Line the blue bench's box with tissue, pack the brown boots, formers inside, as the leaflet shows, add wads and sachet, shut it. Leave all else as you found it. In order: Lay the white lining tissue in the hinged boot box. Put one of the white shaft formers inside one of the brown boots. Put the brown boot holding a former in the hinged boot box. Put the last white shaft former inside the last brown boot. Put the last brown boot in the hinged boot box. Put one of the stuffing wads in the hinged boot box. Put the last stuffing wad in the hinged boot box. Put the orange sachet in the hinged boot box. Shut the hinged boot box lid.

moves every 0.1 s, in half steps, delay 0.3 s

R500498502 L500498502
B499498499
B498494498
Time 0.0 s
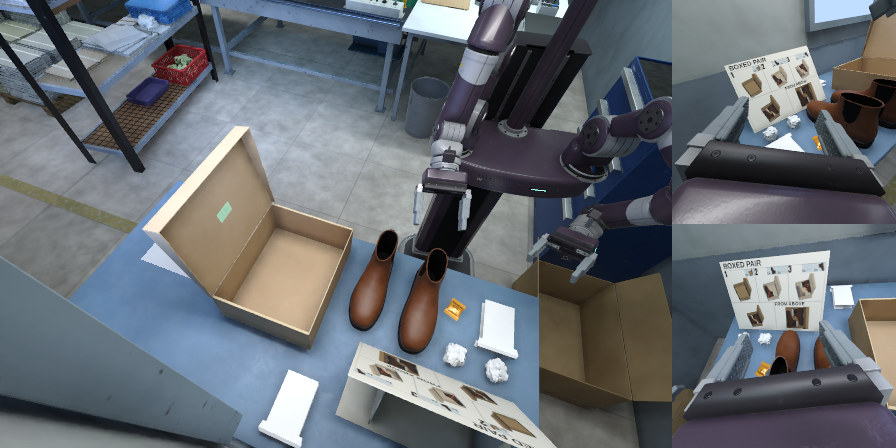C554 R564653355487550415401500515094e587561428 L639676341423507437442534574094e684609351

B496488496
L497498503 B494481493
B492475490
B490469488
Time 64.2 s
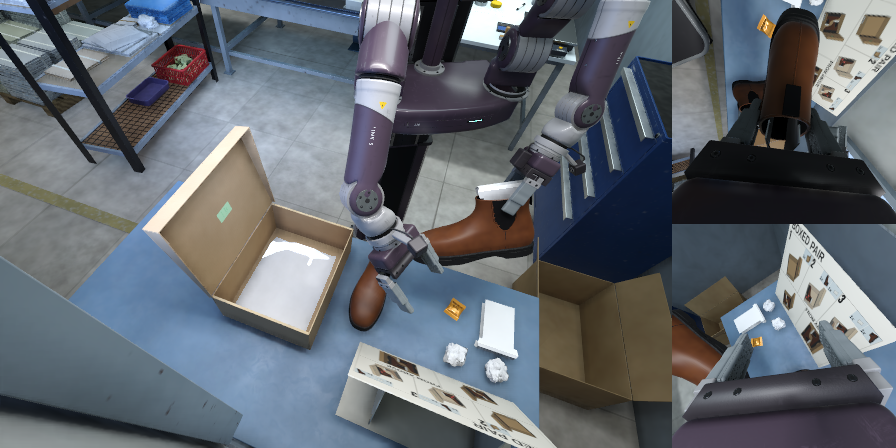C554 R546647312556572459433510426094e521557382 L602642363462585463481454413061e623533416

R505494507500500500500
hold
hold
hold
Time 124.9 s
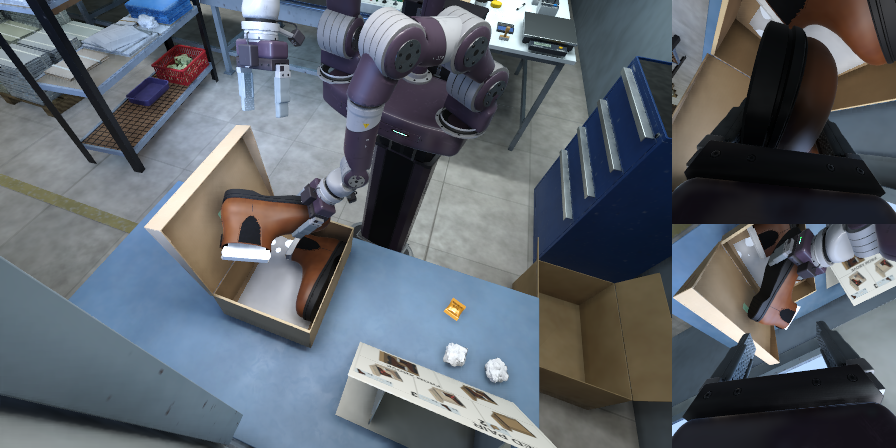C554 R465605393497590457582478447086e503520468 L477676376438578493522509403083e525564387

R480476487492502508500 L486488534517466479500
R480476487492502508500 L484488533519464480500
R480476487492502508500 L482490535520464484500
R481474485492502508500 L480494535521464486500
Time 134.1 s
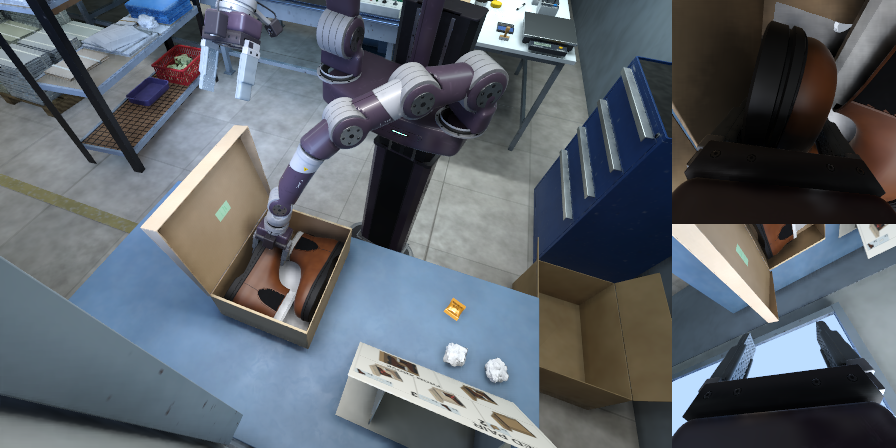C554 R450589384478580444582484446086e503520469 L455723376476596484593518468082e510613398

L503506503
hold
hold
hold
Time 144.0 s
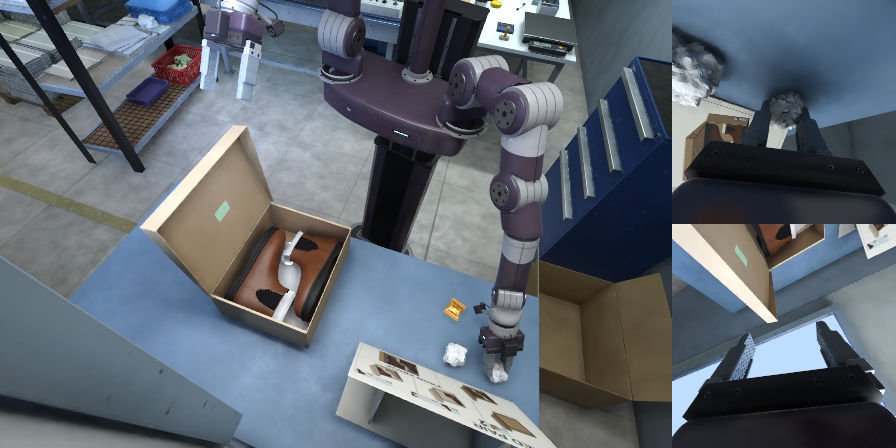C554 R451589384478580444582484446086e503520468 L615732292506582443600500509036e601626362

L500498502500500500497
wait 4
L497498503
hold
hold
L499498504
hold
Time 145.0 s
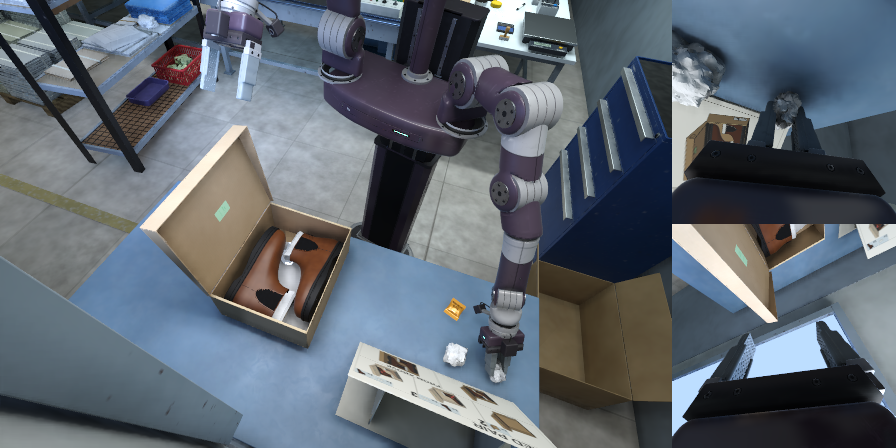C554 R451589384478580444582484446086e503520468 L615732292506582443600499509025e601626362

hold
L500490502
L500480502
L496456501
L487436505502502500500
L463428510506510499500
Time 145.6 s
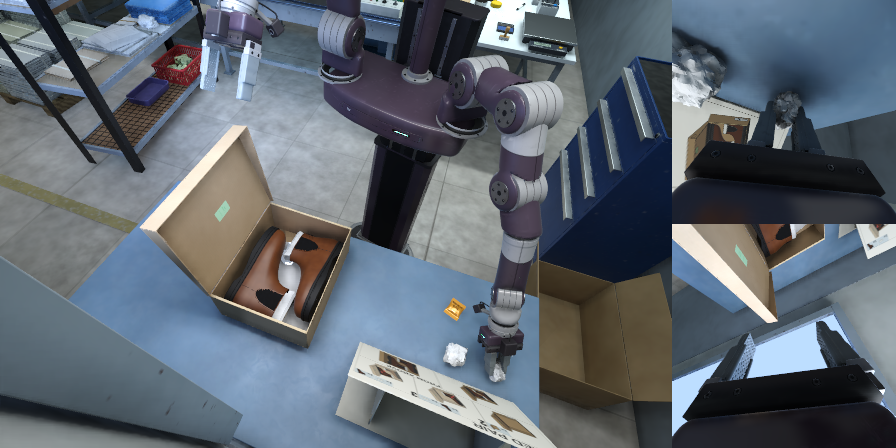C554 R451589384478580444582485446086e503520468 L615731293506582443600499509025e601624362

L436432521511516498500
L412438530515522497500
L396448536519526496500
L388458543521528496500
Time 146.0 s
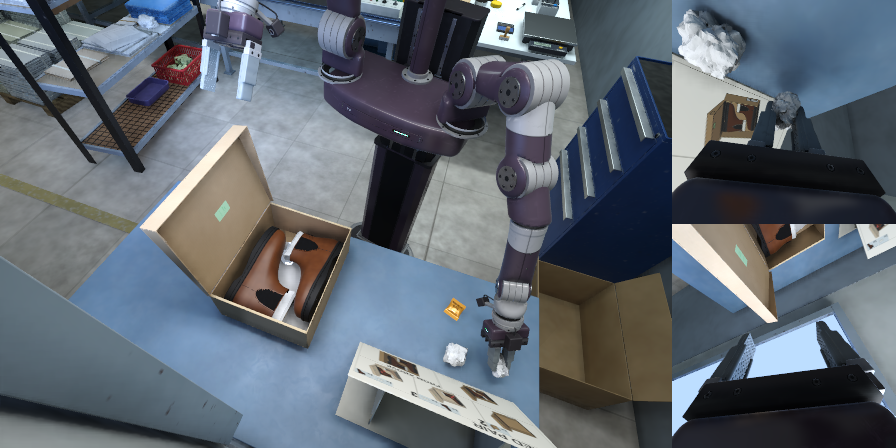C554 R451589384478580444582485446086e503520468 L609718294503584445600499504025e597608362

L383464548519528498500
L382470552517528498500
L384476552517528498500
L384480554517528498500
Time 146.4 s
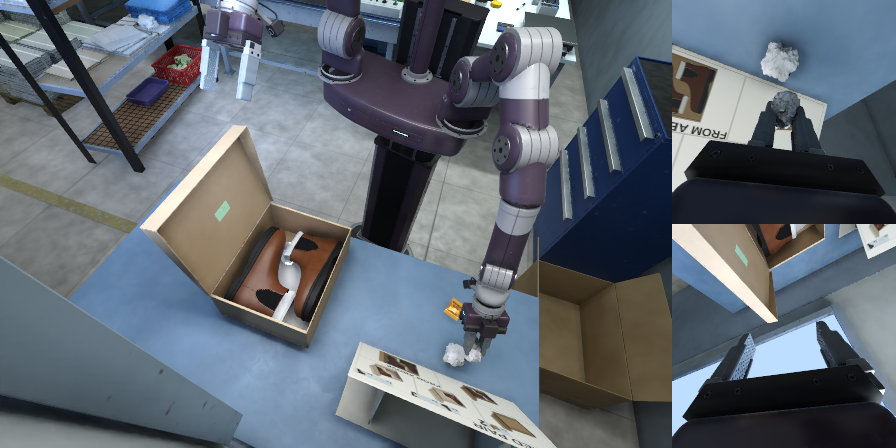C554 R451589384478580444582485446086e503520468 L587707302497590457599496485025e585593361

L385480557515528499500
L387478559513528499500
L389476559511530498500
L388474561509530498500
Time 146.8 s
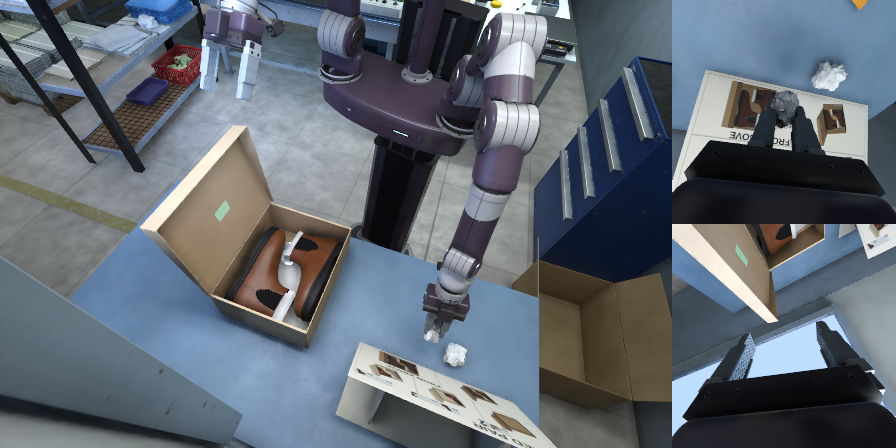C554 R451589384478580444582485446086e503520468 L565703311493594468595496468025e574586360

L390472562509528498500
L392470562509528498500
L400472562506528499500
L430480548504520499500
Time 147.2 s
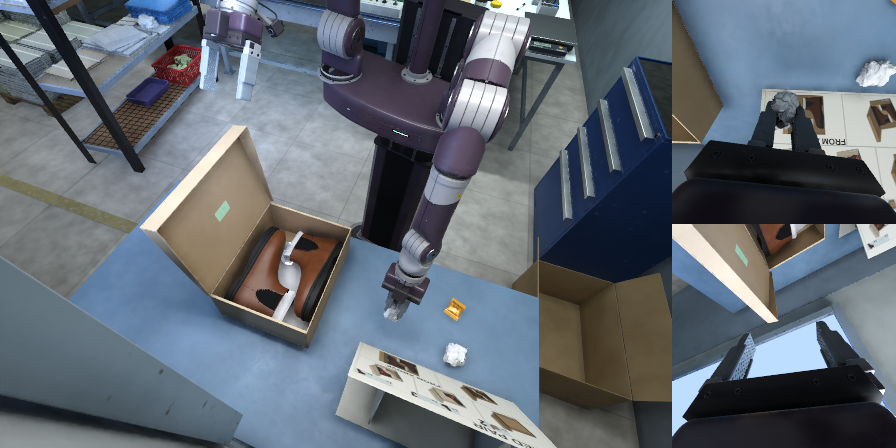C554 R451589384478580444582485445086e503520468 L540698323490597477586497448025e557578361

L461490530504512501500
L475494521502508502500
L478496518502506500500
L477494520502506500500
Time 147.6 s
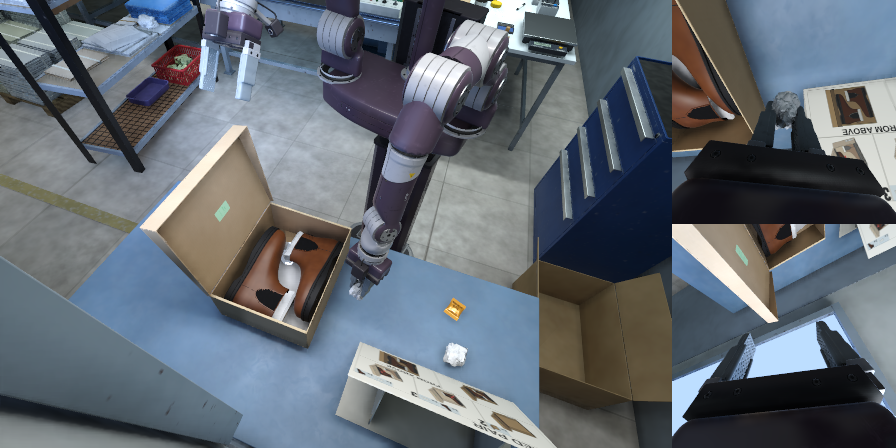C554 R450589384478580444582484446086e503520469 L519692335488598483574497433025e540570364

L477494520502508500500
L476494517500508500500
L478494516500506500500
L459494528502510500500
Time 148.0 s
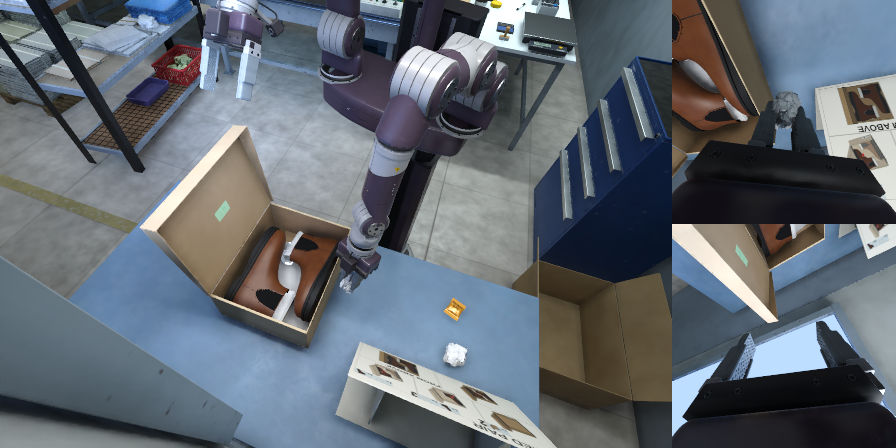C554 R451589384478580444582484446086e503520469 L514691339487598485571498430025e536569365

L427494552504520499500
L403496567504526499500
L398502572506528499500
L402510571504528501500
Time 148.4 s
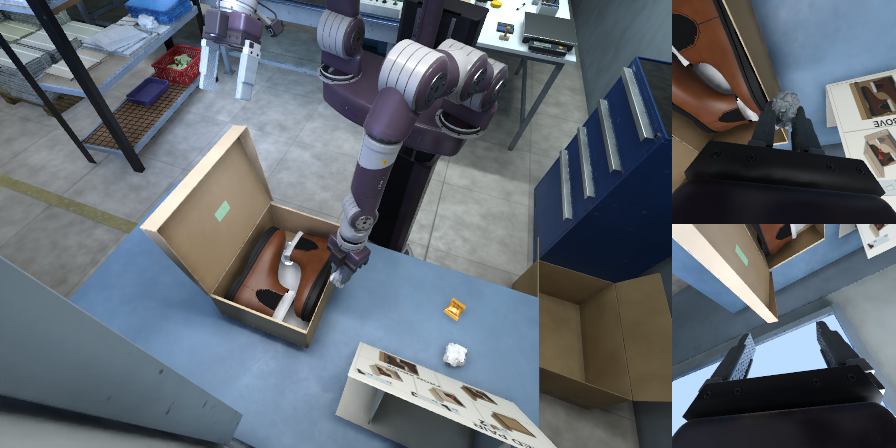C554 R451589384478580444582484446086e503520469 L507690343487598485567498426025e531568368

L412516565502526502500
L435514551502520502500
L462508533500512502500
L482504515500506502500
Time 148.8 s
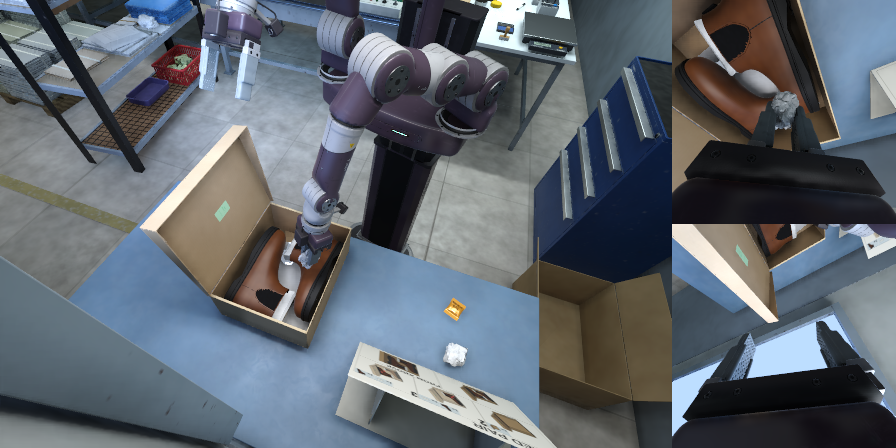C554 R450589385478580444582484446086e503520469 L483691359486599491548499413025e518574382

hold
hold
hold
hold
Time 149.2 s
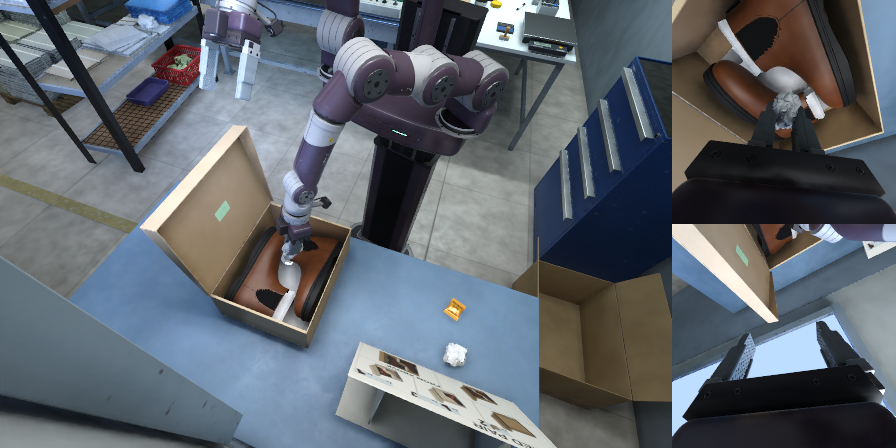C554 R450589385478580444582484446086e503520469 L475693365485599492541499409025e515577385

hold
L504498499
L506498499
hold
hold
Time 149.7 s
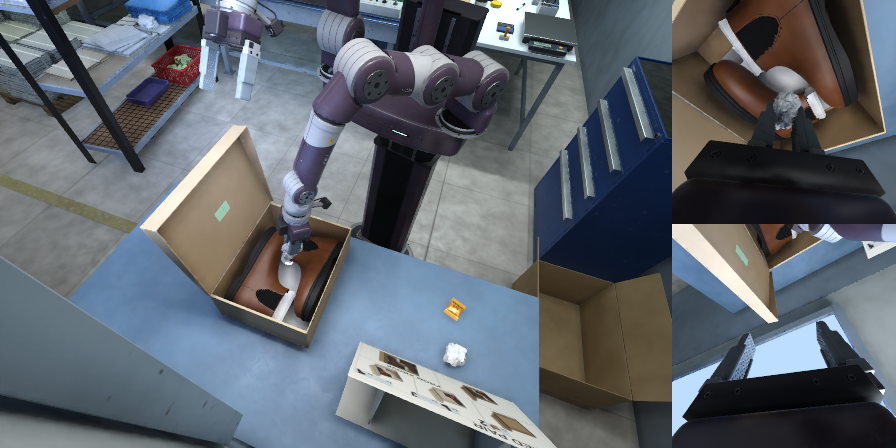C554 R450589384478580444582484446086e503520469 L475693365484598493541500409025e516577385

L502498500
hold
L500504500
L500516500
L496540499
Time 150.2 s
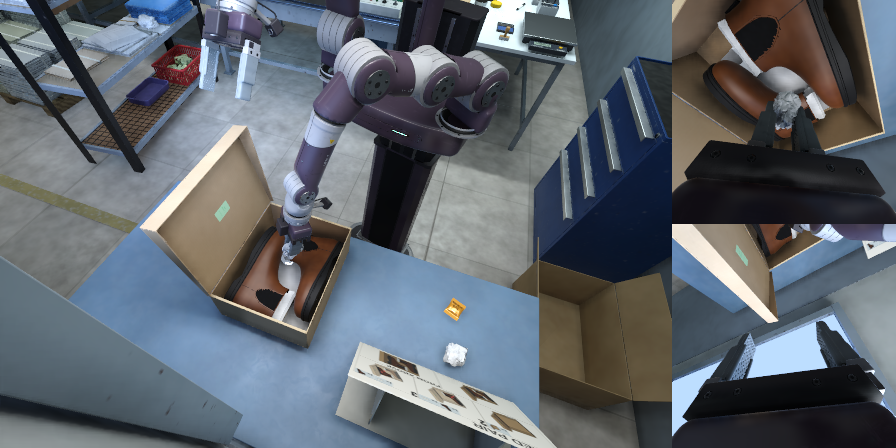C554 R450589384478580444582484446086e503520469 L475693365484598493541500409025e516576385

L491562496
L489578495
L487584495
L490578498
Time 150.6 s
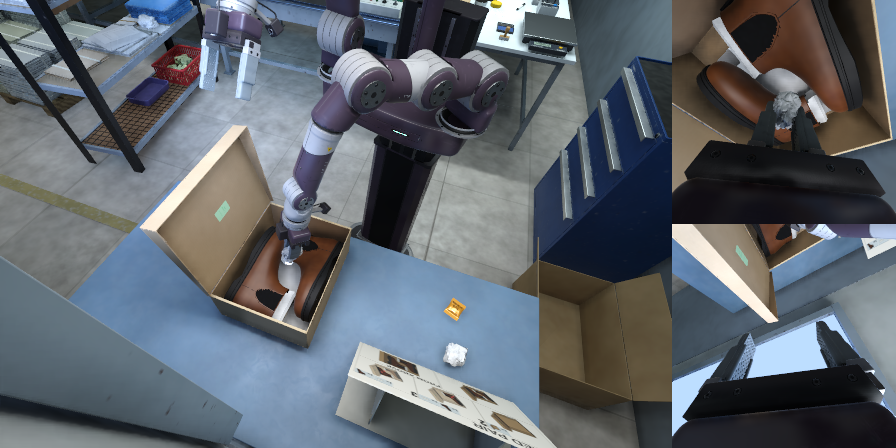C554 R450589385478580444582484446086e503520469 L474702364485599493541500409025e514585384

L494568499
L498554500
L500540500
L502524500
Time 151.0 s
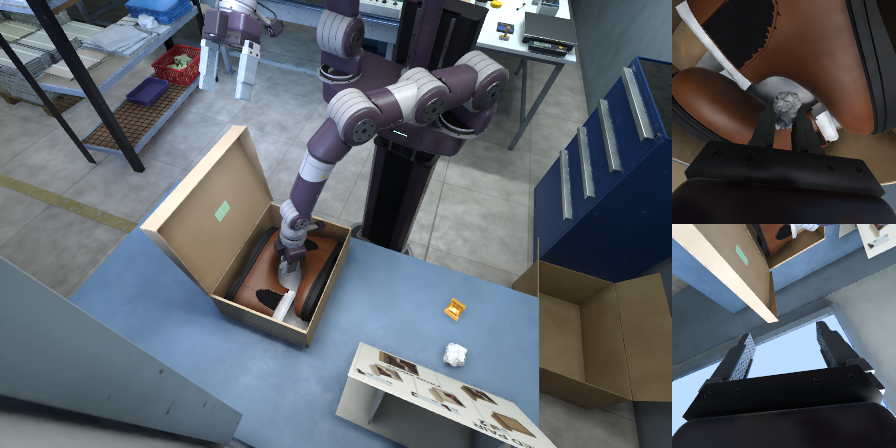C554 R450589384478580444582484446086e503520469 L471719363485599493541500409025e513603384

L502512500500500502534
hold
hold
hold
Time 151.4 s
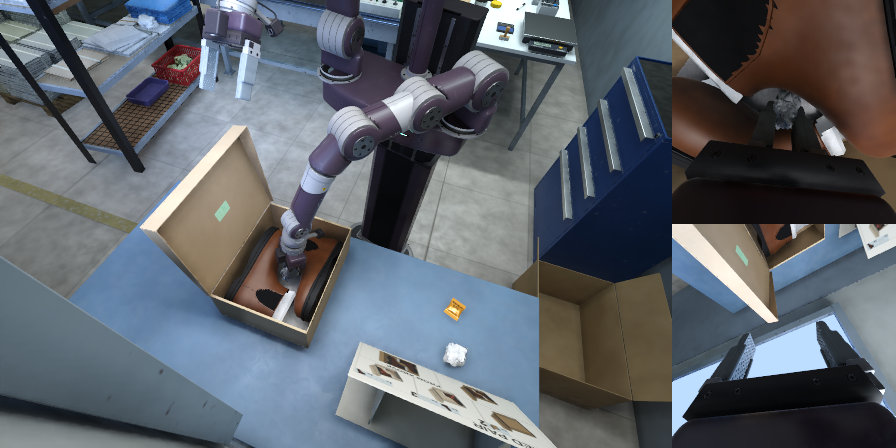C554 R450589384478580444582484446086e503520469 L471725363484599493541500409025e513610384

hold
hold
hold
L504494501
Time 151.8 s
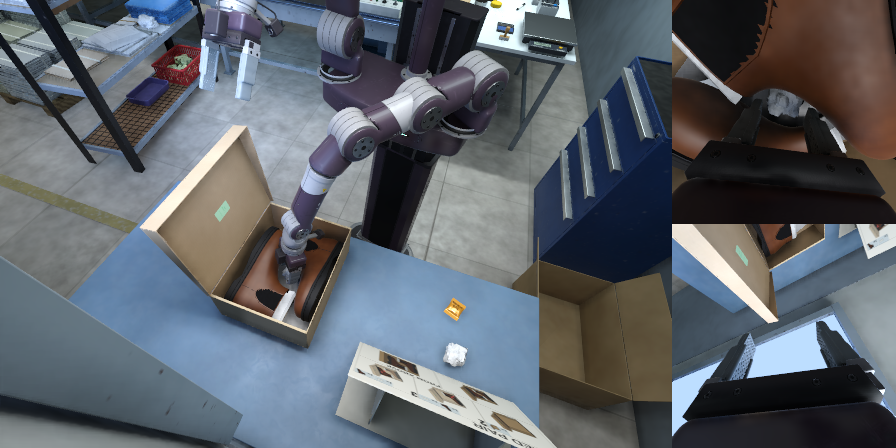C554 R450589384478580444582484446086e503520469 L471726363484598493541500409059e513610384

L503484503
L503466503
L503448503500500500519
L503434503
L503424503500500500518
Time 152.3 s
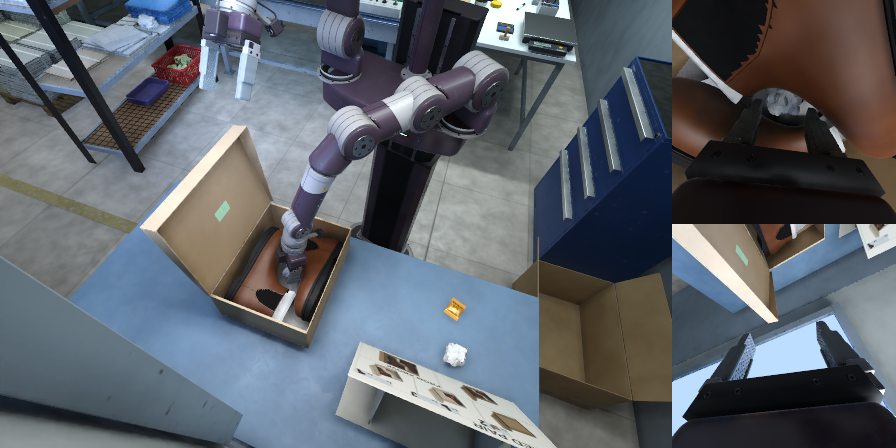C554 R450589384478580444582484446086e503520469 L471724363484598493541500409059e513609384

L506412501
L509404498500498498500
L523416487500494498500
L543436473500488500500
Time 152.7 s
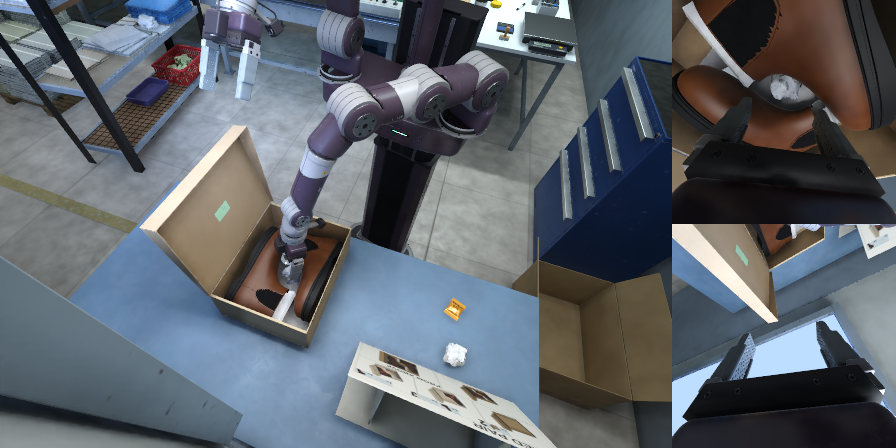C554 R450589384478580444582484446086e503520469 L472708364483598492541500409086e513589384

L568460453500478502500
L591478438499472504500
L605492433497468503500
L609498432497468503500
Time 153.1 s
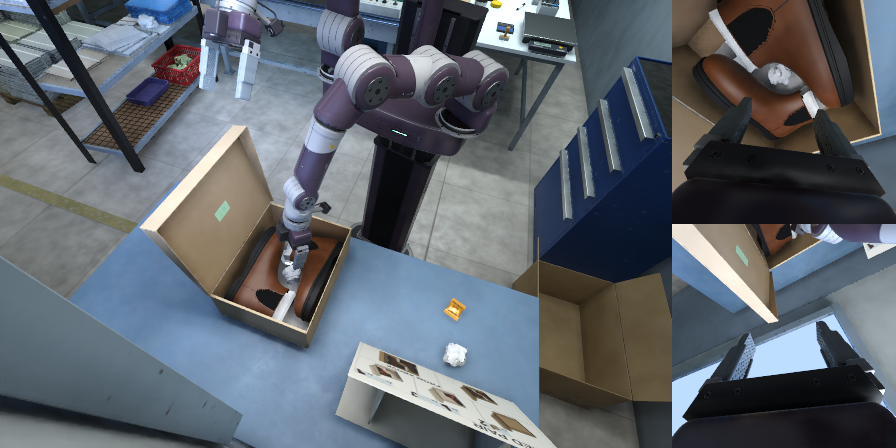C554 R450589385478580444582484446086e503520468 L478692360483598491547500412086e519575381

L613508435495466505500
L613516435495466505500
L615520435493466505500
L614526439491466504500
